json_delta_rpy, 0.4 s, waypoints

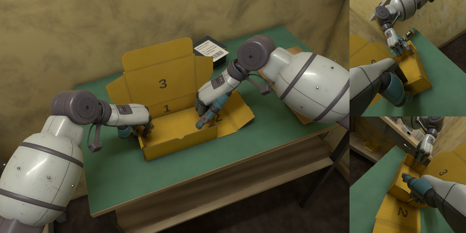R 740 -23 33, 12 -3 -99, 7 100 -3, 0, tips 84 118 98, 32 62 90, 7 62 94. L 704 224 50, 14 1 -99, -30 95 -3, 2, tips 21 -42 152, 24 -74 154, 9 -55 80. Base. Camera 197 147 710, 64 -5 -77, -20 -97 -10

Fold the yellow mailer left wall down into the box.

{"right": {"position": {"x": -0.4, "y": -0.8, "z": -11.8}, "rotation": {"roll": -0.9, "pitch": 0.6, "yaw": 0.0}, "thumb": {"thumb_x": -0.1, "thumb_y": 0.3, "thumb_z": 0.2}, "index": {"index_x": 0.0, "index_y": -1.0, "index_z": 1.0}, "middle": {"middle_x": 0.2, "middle_y": 0.8, "middle_z": 2.8}}, "left": {"position": {"x": 2.0, "y": -0.9, "z": -8.4}, "rotation": {"roll": 7.3, "pitch": 2.6, "yaw": 1.3}, "thumb": {"thumb_x": 1.2, "thumb_y": 0.2, "thumb_z": 0.4}, "index": {"index_x": 0.1, "index_y": -0.5, "index_z": 0.2}, "middle": {"middle_x": 0.0, "middle_y": 0.1, "middle_z": 4.3}}, "base": {"forward": 0.1, "left": 0.1, "turn_left": 0.0}}
